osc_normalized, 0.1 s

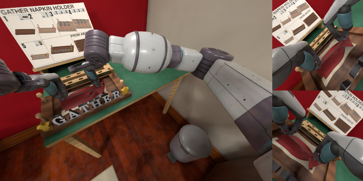R 686 107 85, -1 0 -100, 87 49 -1, 0, tips 21 46 154, 31 64 155, 6 64 154. L 632 266 81, 0 0 -100, -100 3 0, 0, tips 21 -52 154, 30 -69 155, 5 -69 155. Base. Camera 257 -18 457, 65 -15 -75, -23 -97 0

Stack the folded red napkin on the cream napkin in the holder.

[0.022, 0.008, -0.028, 0.000, 0.000, 0.000, 1.00, 0.000, 0.000, 0.000, 0.000, 0.000, 0.000, 0.000, 0.000, 0.000, 0.020, 0.010, -0.025, -0.001, 0.001, 0.006, 1.00, 0.000, 0.000, 0.000, 0.000, 0.000, 0.000, 0.000, 0.000, 0.000, 0.000, 0.000, 0.000]
